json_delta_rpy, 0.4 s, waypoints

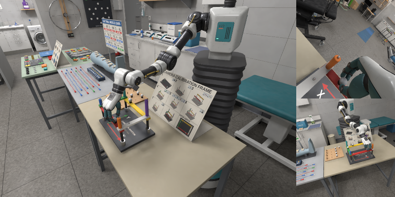R 655 -434 956, 0 0 -100, 97 -26 0, 14, tips 15 31 124, 24 61 125, 6 61 125, -10 43 56, -22 42 51. Base. Camera 1176 9 1466, -77 -37 -52, -41 91 -4

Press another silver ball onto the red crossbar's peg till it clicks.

{"arm": {"position": {"x": -1.2, "y": -0.1, "z": -7.1}, "rotation": {"roll": 0.0, "pitch": 0.1, "yaw": 0.0}, "grip": 0.00, "thumb": {"thumb_x": 4.0, "thumb_y": 30.0, "thumb_z": -12.0}, "index": {"index_x": -2.8, "index_y": -13.7, "index_z": -4.8}, "middle": {"middle_x": -0.6, "middle_y": -14.7, "middle_z": -6.9}, "ring": {"ring_x": -0.3, "ring_y": 0.3, "ring_z": -0.2}, "little": {"little_x": 0.5, "little_y": 0.0, "little_z": -0.2}}}
